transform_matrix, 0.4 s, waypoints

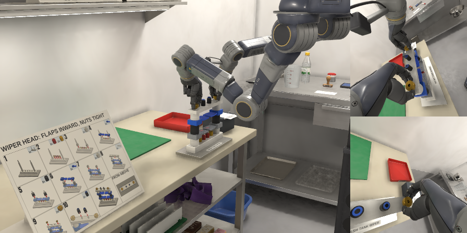R 520 -142 1090, -1 0 -100, 80 -60 0, 22, tips 15 28 124, 24 65 125, 6 65 125, -10 40 62, -21 39 56. L 519 36 1090, 0 0 -100, -28 96 0, 23, tips 14 -27 124, 24 -65 125, 6 -64 125, -9 -40 61, -21 -40 55. Base. Camera -316 1422 1509, 54 -80 -28, -83 -56 0
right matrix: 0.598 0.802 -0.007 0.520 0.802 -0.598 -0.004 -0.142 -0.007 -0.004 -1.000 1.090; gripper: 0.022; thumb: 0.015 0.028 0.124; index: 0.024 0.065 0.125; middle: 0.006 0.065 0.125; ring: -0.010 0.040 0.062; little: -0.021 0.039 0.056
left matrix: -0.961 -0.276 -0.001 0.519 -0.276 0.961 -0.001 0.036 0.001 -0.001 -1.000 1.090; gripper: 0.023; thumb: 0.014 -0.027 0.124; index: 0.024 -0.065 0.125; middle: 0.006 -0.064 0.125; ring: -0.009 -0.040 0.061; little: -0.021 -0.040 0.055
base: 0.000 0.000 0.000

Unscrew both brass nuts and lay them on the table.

right matrix: -0.160 0.987 -0.002 0.521 0.987 0.160 -0.003 -0.144 -0.002 -0.002 -1.000 1.090; gripper: 0.007; thumb: 0.016 0.042 0.121; index: 0.023 0.060 0.124; middle: 0.006 0.060 0.123; ring: -0.010 0.040 0.058; little: -0.021 0.040 0.053
left matrix: -0.481 -0.877 0.001 0.519 -0.877 0.481 0.000 0.035 -0.001 -0.001 -1.000 1.091; gripper: 0.007; thumb: 0.017 -0.042 0.120; index: 0.023 -0.057 0.124; middle: 0.005 -0.058 0.123; ring: -0.010 -0.041 0.057; little: -0.021 -0.041 0.052
